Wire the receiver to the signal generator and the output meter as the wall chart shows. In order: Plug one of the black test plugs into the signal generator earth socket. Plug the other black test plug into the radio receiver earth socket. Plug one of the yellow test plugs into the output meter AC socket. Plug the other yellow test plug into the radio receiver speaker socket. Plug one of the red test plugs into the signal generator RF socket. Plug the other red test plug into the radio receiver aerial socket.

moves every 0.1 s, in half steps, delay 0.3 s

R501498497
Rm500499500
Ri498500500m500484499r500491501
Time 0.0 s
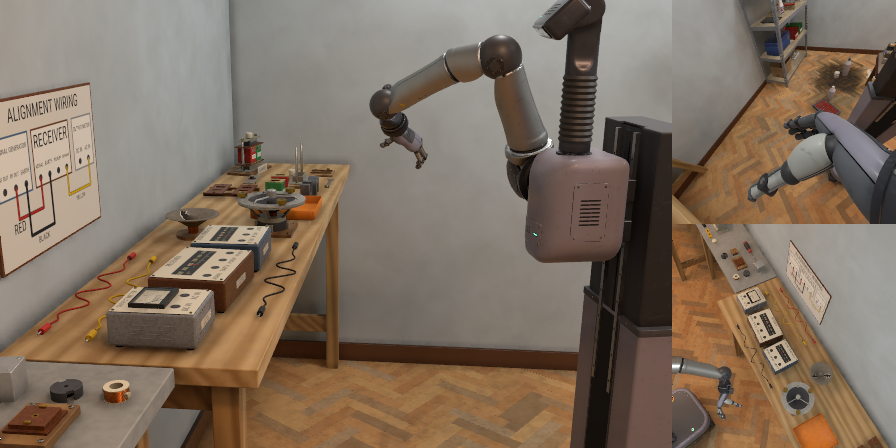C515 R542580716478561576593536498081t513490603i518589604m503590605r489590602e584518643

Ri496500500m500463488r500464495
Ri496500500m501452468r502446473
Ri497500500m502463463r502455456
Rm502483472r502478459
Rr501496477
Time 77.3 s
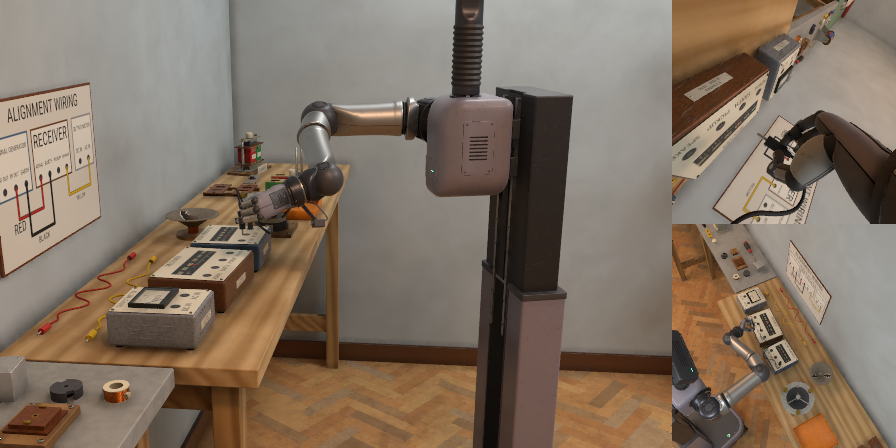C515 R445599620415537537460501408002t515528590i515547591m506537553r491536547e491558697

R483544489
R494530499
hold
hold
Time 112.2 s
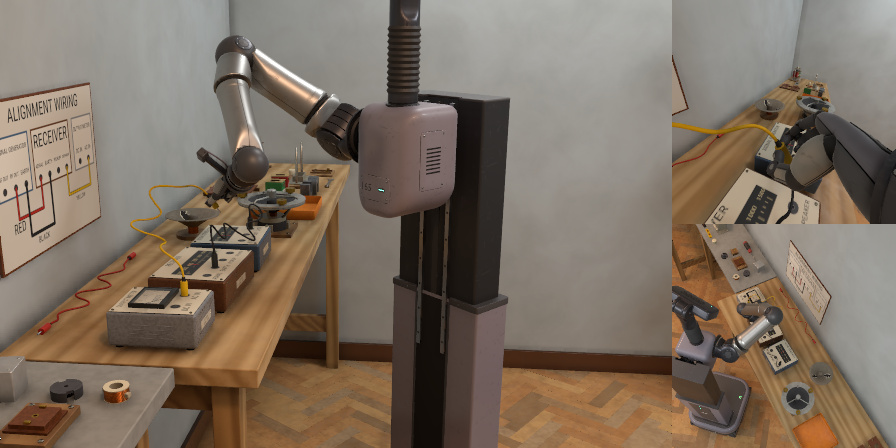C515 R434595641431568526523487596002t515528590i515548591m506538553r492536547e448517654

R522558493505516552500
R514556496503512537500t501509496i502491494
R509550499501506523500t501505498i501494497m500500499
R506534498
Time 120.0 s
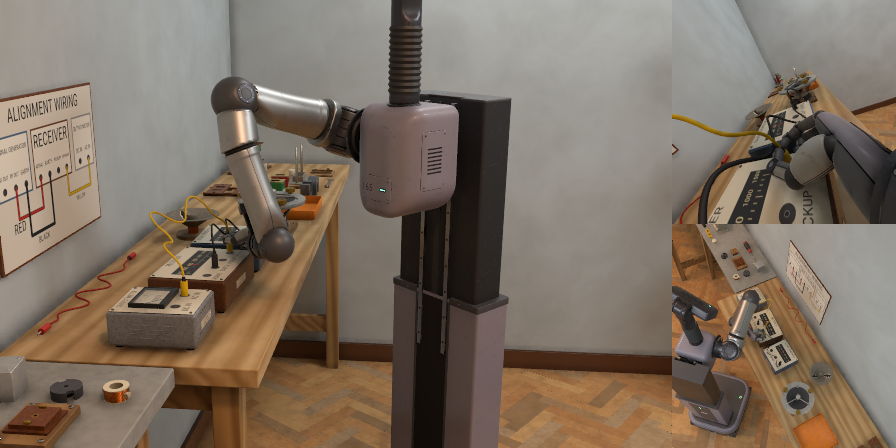C515 R441614639412525539541499591000t516529590i516543591m505538553r492536547e450537616

hold
hold
hold
R498506494
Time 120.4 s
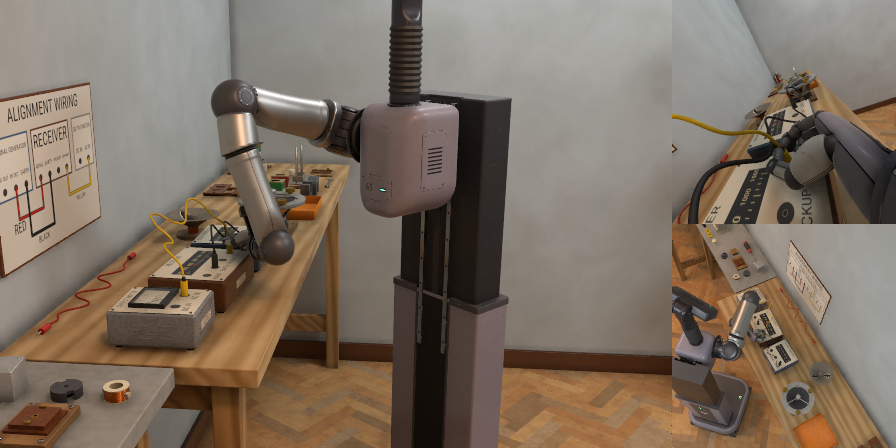C515 R441615640412525539541500591000t517529590i516543591m505538553r492536547e450538616

R498496494i501493497r500501500
R499492496t498504498i500497498m500500502r500500502
R499494496t498498500i499505500m500499506r500499504
Rt499494501i499511500m500499508r500498508
Ri498511500r500498506
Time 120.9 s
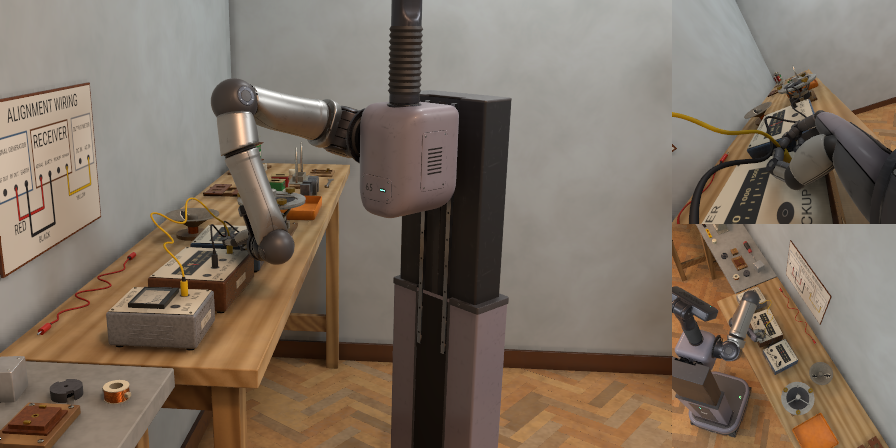C515 R441615640412527539541500591000t516530590i516543591m505538553r492536547e450537617

Ri499509500m500500504r500499504
Ri500503500r500500502
Rm500500502
R506496498t500498500i500501500m500500501
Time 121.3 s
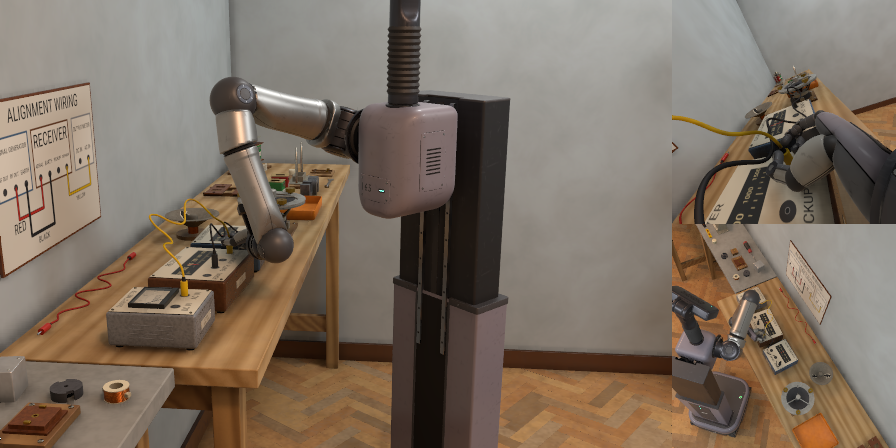C515 R441614639412527539541500591008t515525591i515554591m505536560r492534554e450537616

R521482491t499498500
R538462482
R544428480e538434492
R537398483e545404511
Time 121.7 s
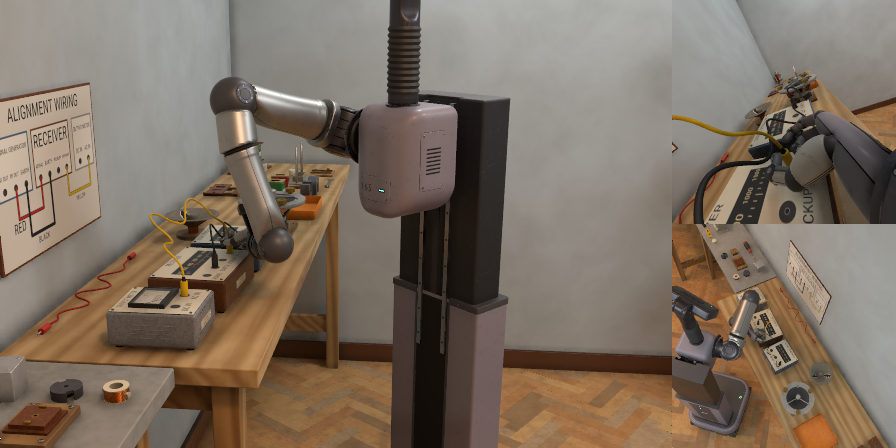C515 R441613639412527539541500591011t515523591i515556591m505536562r492534556e450537616

R504386502e553382532
R468394521e547388553
R429424542
R405456553
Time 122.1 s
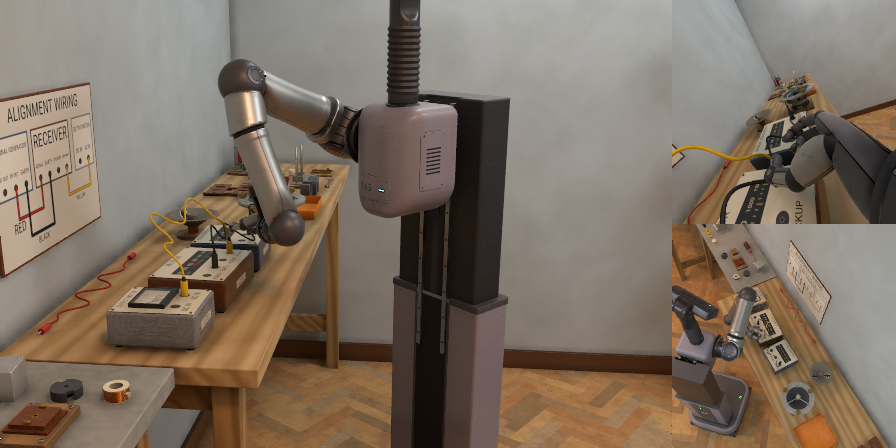C515 R447600636412527539540500592012t514522591i515557591m505536562r492534556e457524617

R400480556501496494500
R409492551503490483500
R436496537505480468500
R461496524506472455500
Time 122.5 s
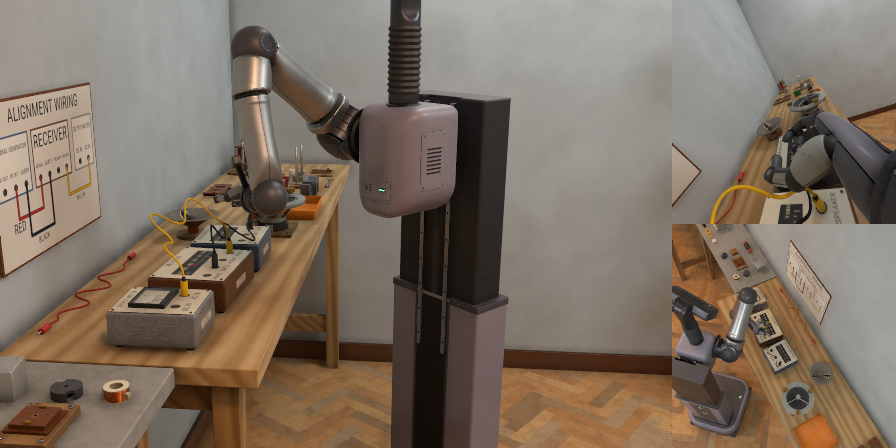C515 R434590644412527539541500591012t514522591i515557591m505536562r492534556e459512628

R483494514509466444500
R490492507510462438500
R493492504510460436500
R493494504507460435500
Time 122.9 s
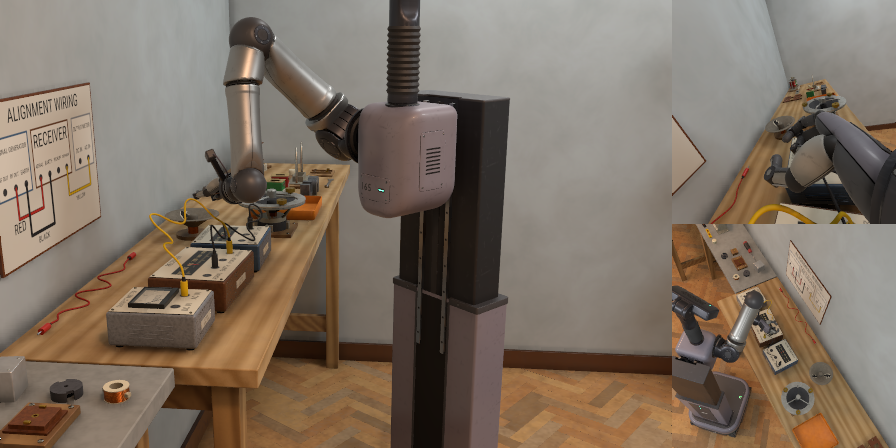C515 R425590648416545529527489596012t514522591i515557591m505536562r492534556e459507639

R493494504509460437500
R493494504508462440500
R494494502509464441500
R491494501509466444500
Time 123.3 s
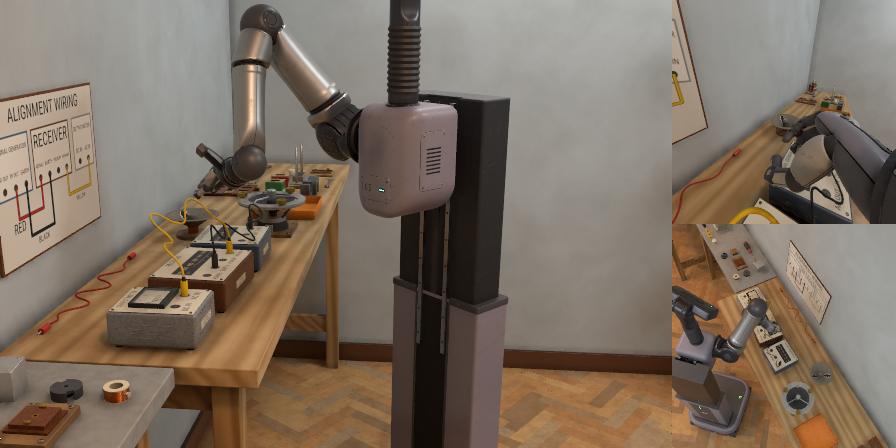C515 R424590649432572515500480598012t514522591i515557591m505536562r492534556e463501654

R482496505510464450500
R470498513512462453500e525492541
R446500526518458462500e525488512
R421502540522452468500e518488498
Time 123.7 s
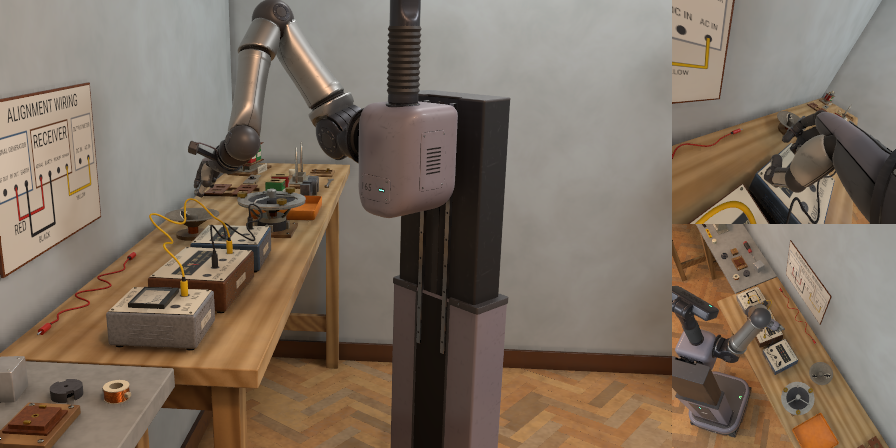C515 R423590649456589507474479594012t514522591i515557591m505536562r492534556e468500667

R405502548526444473500e509492489
R400504552530438476500e503492469
R400506552531434475500e498492446
R405508548531432475500e490496427
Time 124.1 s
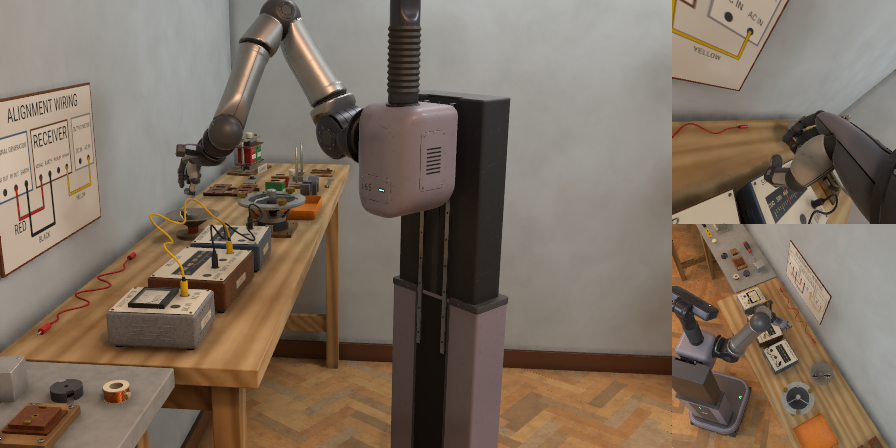C515 R412591655472596508447478582012t514522591i515557591m505536562r492534556e471498668

R410514545531432475500e476508420
R415524542531432475500e461522437
R420538538531434475500
R428554536531434475500
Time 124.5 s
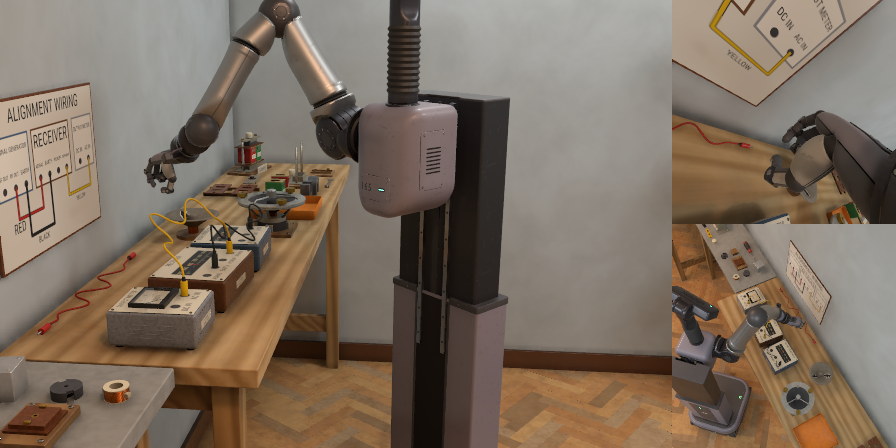C515 R397593663482597516419476553012t514522591i515557591m505536562r492534556e469497659

R439574531531434475500
R450588526531434475500
R459604522530434476500
R466612518528438477500
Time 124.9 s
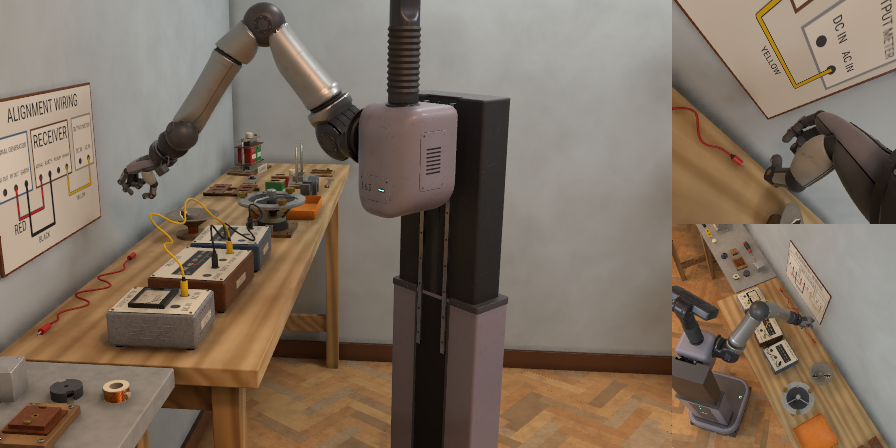C515 R384600670488595527403483515012t514522591i515557591m505536562r492534556e460504656

R476606514522452483500
R483590511515468490500
R492560506507484496500
R499532503
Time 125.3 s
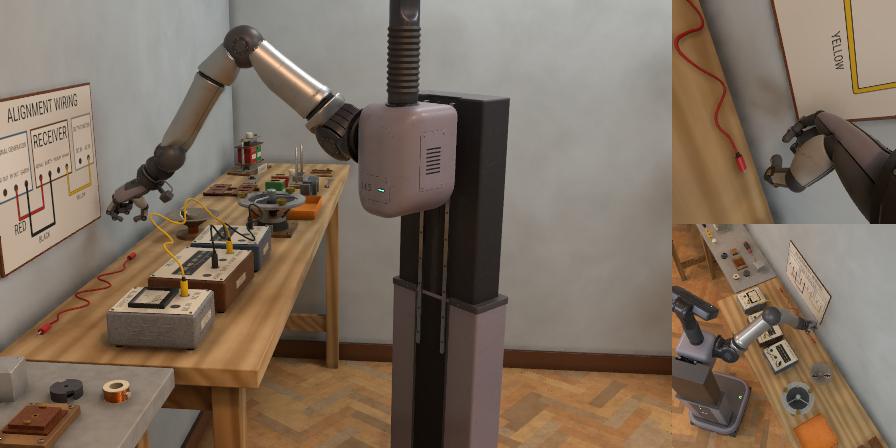C515 R378618673489592538402497479012t514522591i515557591m505536562r492534556e449517664

hold
R502502499
hold
hold
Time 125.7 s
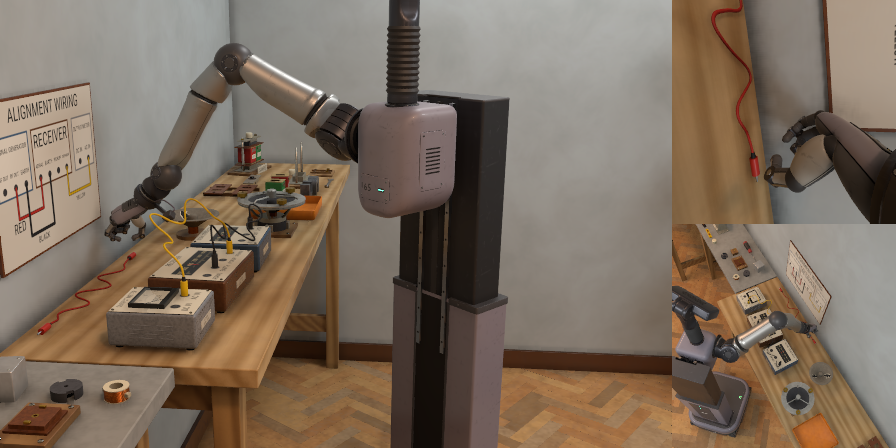C515 R377626674489591541404500472012t514522591i515557591m505536562r492534556e445523667

hold
hold
R502516511500510500500
R501538523501520502500e481532493
R499558534501528502500e473550492
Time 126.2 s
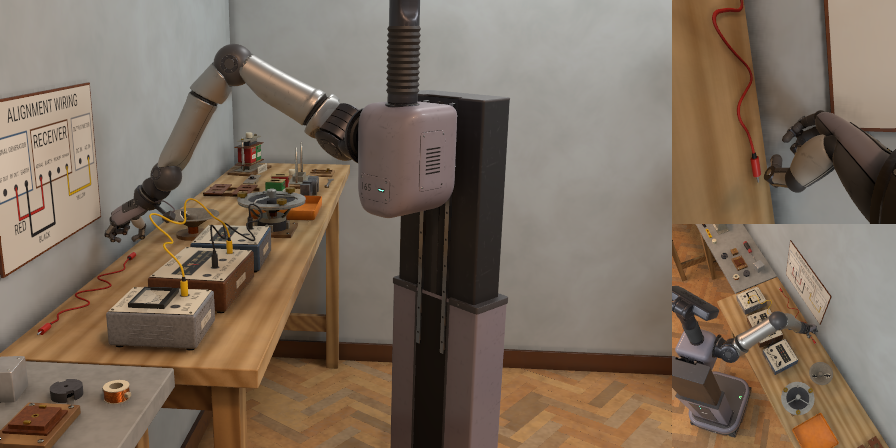C515 R377626674489591540404500473012t514522591i515557591m505536562r492534556e445523667

R498564537501528502500e472556494
R499558532500520500500e477552501
R499544524e484542508
R502526513e491528511
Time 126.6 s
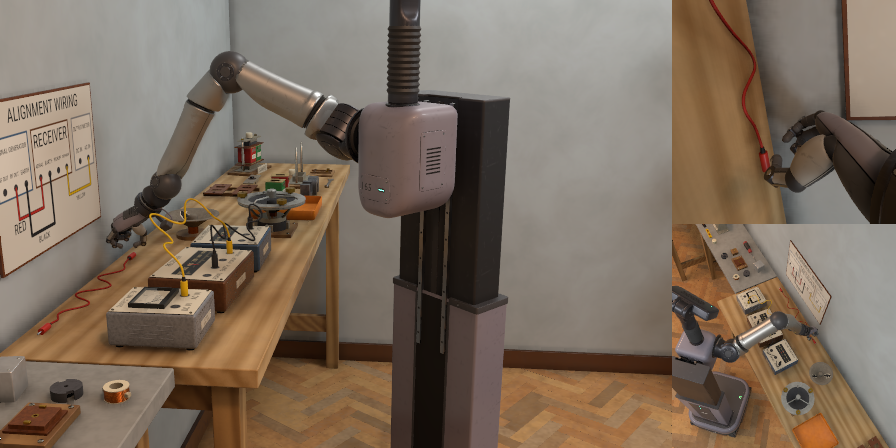C515 R376633679493591542401500485012t514522591i515557591m505536562r492534556e442529666

Re496514508
hold
Rt501504500i500496501
Rt500505500i500495500
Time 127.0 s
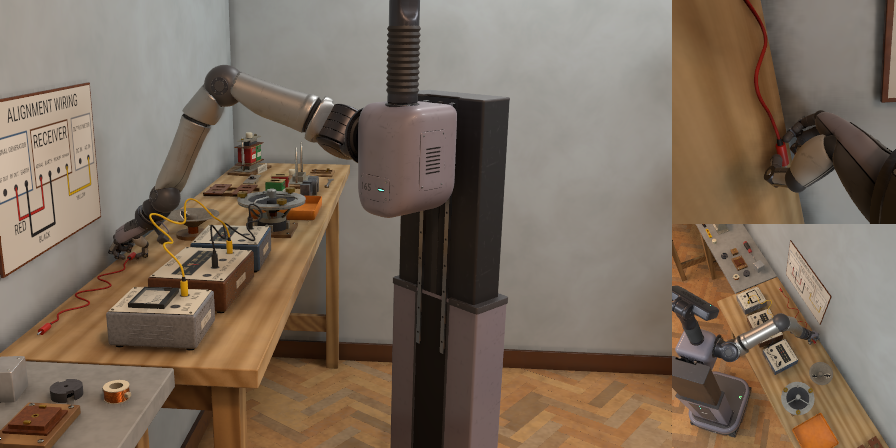C515 R376639682495591542401500489012t514522591i515557591m505536562r492534556e440534667

Rt501505500
Ri500495500
Ri500495500
hold
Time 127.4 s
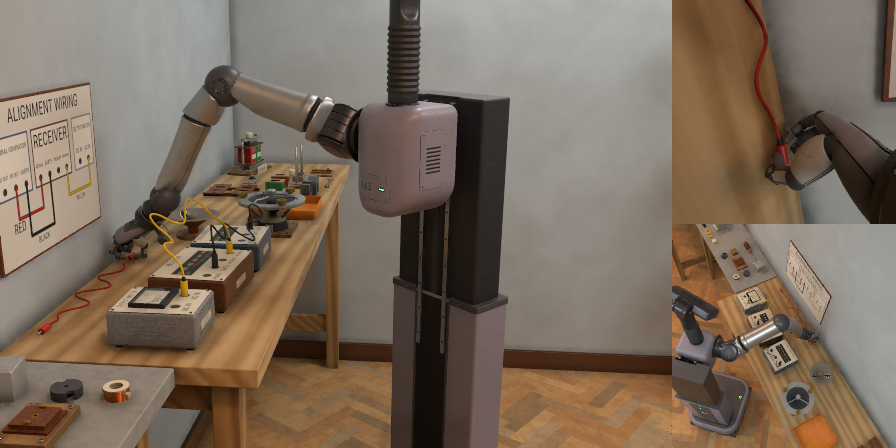C515 R376639682495591542401500489006t514526591i515553591m505536562r492534556e440534667

Rt500499499i500498499
Rt500505496i501494496m500500498r500500498
Rt501511494i502489494m500500497
R502500499i502490495r500500497
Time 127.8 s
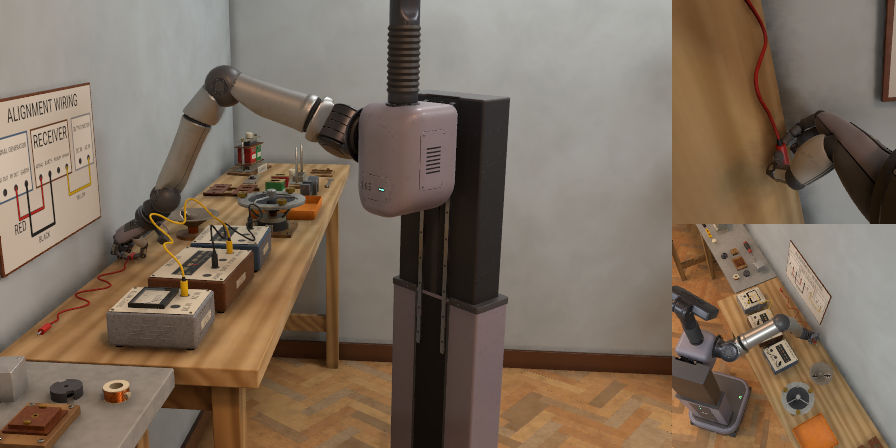C515 R376639682495591542401500489004t515527591i515550592m505536562r492534556e440534667

Rt501507498i501494498m500500497
Rt501505499i501496499m500500497r500500498
Rt501505498r500500498
Rt501506497i501495498m500500497r500500498
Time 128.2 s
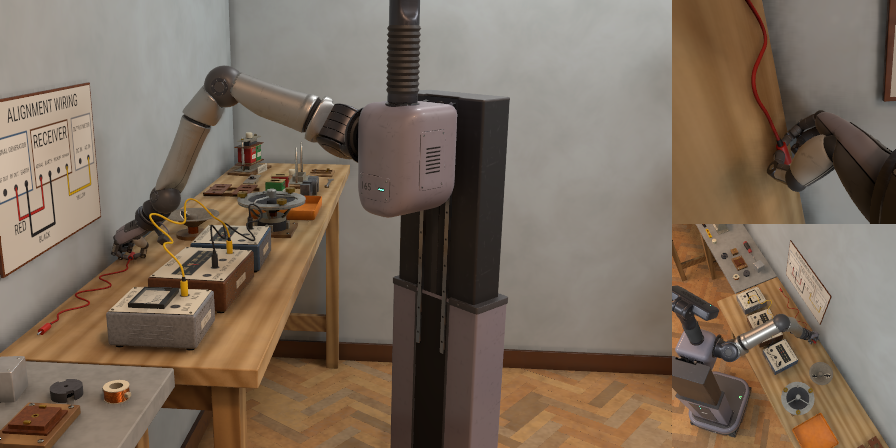C515 R376639682495591542401500489002t514528589i515548590m505536559r492534553e439534667

Rt501508496i501493497r500500498
Rt501509496i501492496m500500497r500500498
Rt502510495i502491495r500500498
R502484499498504501500t502512494i502489494m500501498r500501498
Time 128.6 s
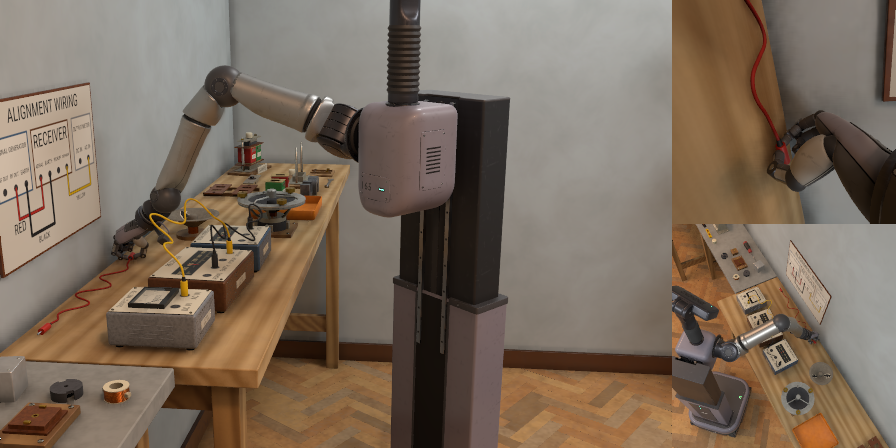C515 R376639682495591542401500489002t514528590i516548591m505536556r492534551e439534667

R503458501495510503500t502511495i502490495r500501498
R504428499488522508500t502509496i500491496m500501499
R510400501478538514500t502505498i498495498m500501499r500501499
R514388500472552519500r500501499e543418489
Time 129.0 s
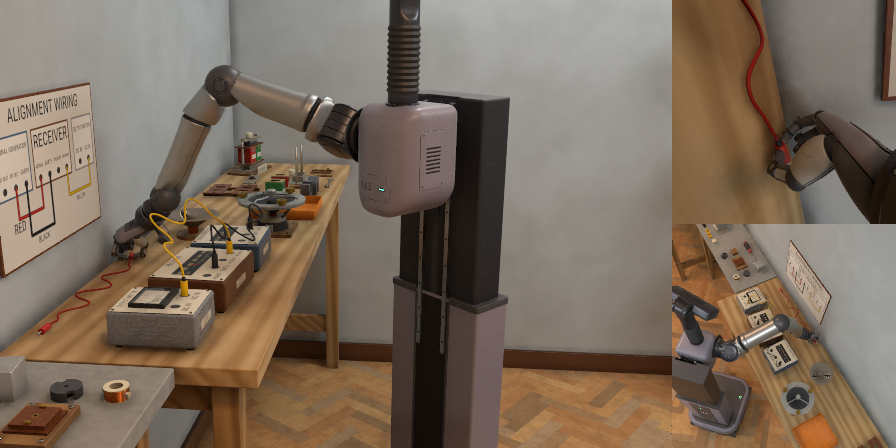C515 R376638682496591541400499491002t514528590i519548591m505537553r492535548e440533667

R518386502467562522500
R518392502468566524500t502507497i500494497
R519398504468566524500t502509496i501493496
R520402501470566524500t501510495i501492495
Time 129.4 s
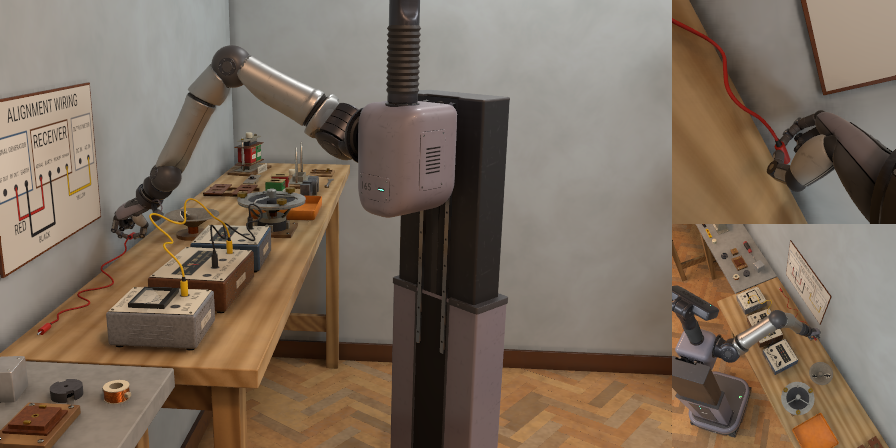C515 R378622682496596529402491516003t515528590i516548591m505538552r492536547e446520665

R522406500470568524500t501509496i501493496e547444474
R524408501472568526500t501505498i500496498
R531414499474568527500
R539418498477568527500
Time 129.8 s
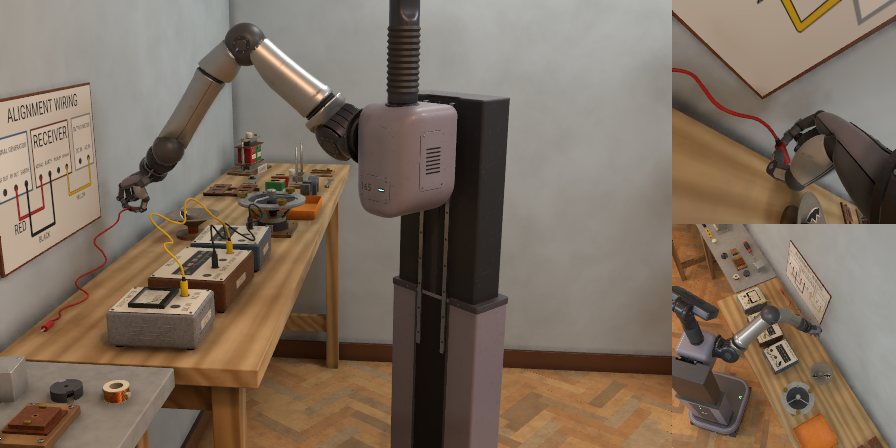C515 R380606682490599514416484553003t515528590i515548591m505538552r492536547e454509660

R550424496480570528500
R562434492483570528500t501506497i501495497e555462459
R573446490484570530500t501508496i501494496e554466433
R584460490488570532500t501509496i501492496e552474423
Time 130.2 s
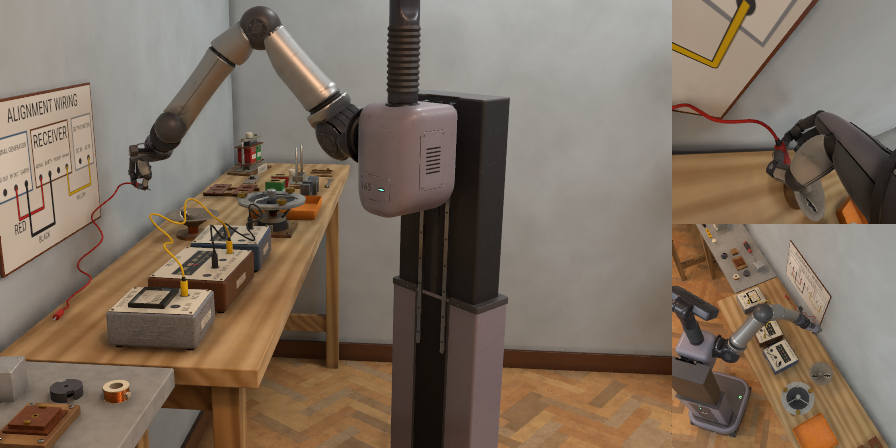C515 R386592681479598506445483582003t515528590i515548591m505538552r492536547e463502658

R590474488490570533500t502511495i502491495e547480423
R598486488496570534500t502512494i502490494
R602494488499568534500t502513493i503489493
R608498486505568537500
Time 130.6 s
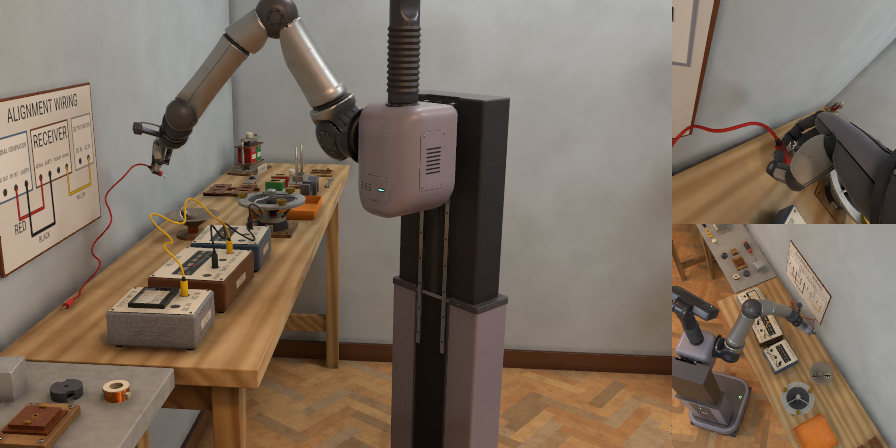C515 R397585680465593509484484597003t515528590i515548591m505538552r492536547e472496647

R614500484509566539500t502514493i503487493
R619506484513562542500
R620512483516558542500e534522420
R618524482520552542500e515528432
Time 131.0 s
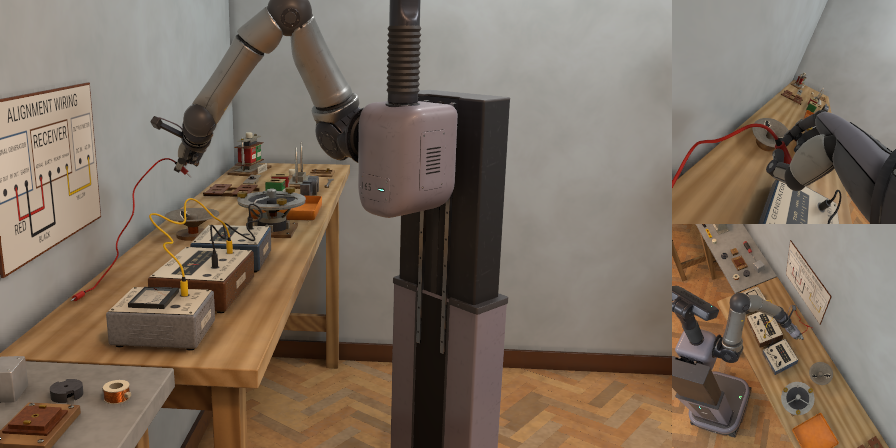C515 R414584679453584526525485596002t516528590i515548591m505538552r492536547e479496634

R612538484523546542500e489534447
R598556485524540539500e458548451
R583574488524532537500e429566454
R564586491524526532500e414588449
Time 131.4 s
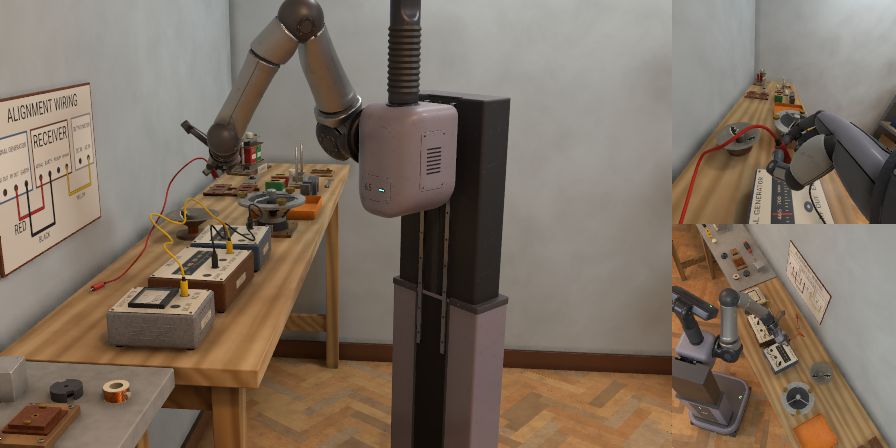C515 R433586677446568549556486582002t516528590i515548591m505538552r492536547e483500622

R548594492522520529500t501512494i502489494e408604455
R533588495515514523500t501510495i502490495e419600467
R519574497510508515500t500506497i501494497e439584476
R512552499t501507497i499493496e461558485
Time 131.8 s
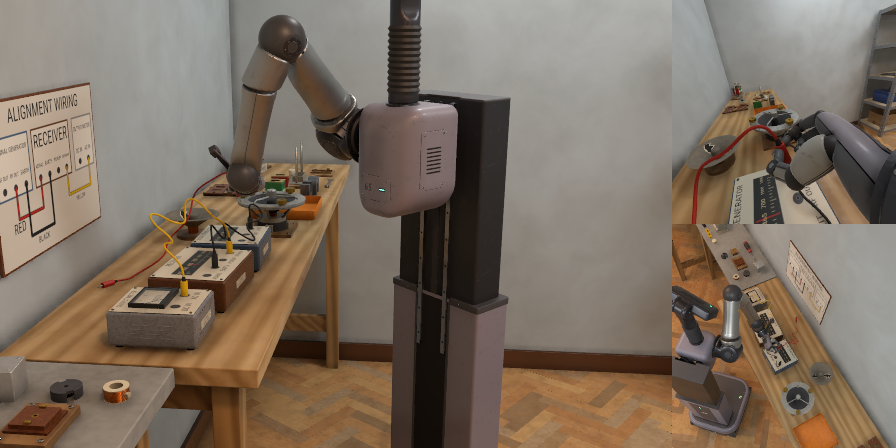C515 R444598676443549566571488570002t516528590i516548591m505538552r492536547e471513614

R507530500t501506498i500494497
R504514499
hold
hold
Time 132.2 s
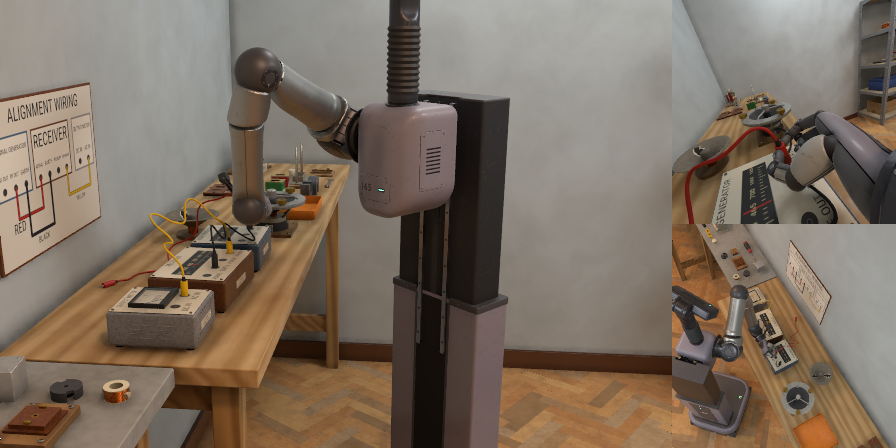C515 R446608676443542570574489567003t515528590i515548591m505538552r492536547e462524610

hold
R487502499
R478508500
R478518500
